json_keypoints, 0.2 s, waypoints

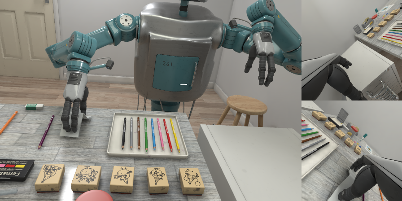R 617 -352 31, 1 0 -100, 99 -11 1, 75, tips 15 2 125, 21 90 126, 4 93 125. L 510 200 167, 0 0 -100, -100 0 0, 96, tips 15 12 123, 21 -106 124, 4 -106 125. Camera 1203 -201 380, -90 9 -42, 5 99 9
{"right": {"points": [615.5, -351.8, 150.9, 569.8, -346.7, 30.3, 664.1, -357.4, 31.5], "thumb": [15.2, 1.8, 125.1], "index": [20.9, 90.0, 125.7], "middle": [3.9, 93.4, 125.2]}, "left": {"points": [510.1, 199.8, 287.0, 452.1, 199.9, 167.0, 568.1, 199.8, 167.0], "thumb": [15.2, 12.0, 123.1], "index": [21.2, -105.6, 124.3], "middle": [4.1, -106.2, 125.3]}}

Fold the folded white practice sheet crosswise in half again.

{"right": {"points": [615.9, -353.8, 153.0, 583.1, -349.0, 32.7, 650.4, -358.5, 33.2], "thumb": [15.7, 18.8, 125.6], "index": [20.9, 78.6, 126.1], "middle": [3.9, 87.1, 125.2]}, "left": {"points": [510.1, 199.8, 286.9, 452.1, 199.7, 166.9, 568.1, 199.8, 166.8]}}
